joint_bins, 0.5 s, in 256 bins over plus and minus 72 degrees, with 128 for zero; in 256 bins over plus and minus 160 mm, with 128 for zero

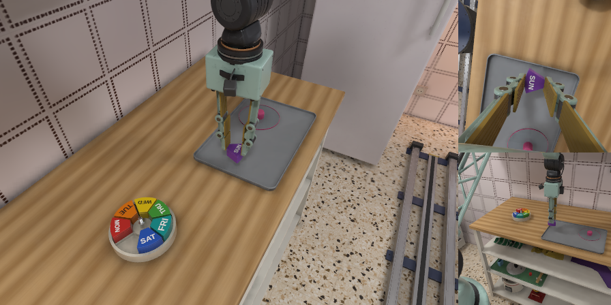R joints 6 40 108 0 32 -102, 767 -72 96, 1 0 -100, 99 10 1, 40. Torso joints 160. Camera 508 444 611, 34 -64 -69, -88 -48 1

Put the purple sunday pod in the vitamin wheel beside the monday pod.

113 128 121 128 135 201 2 128
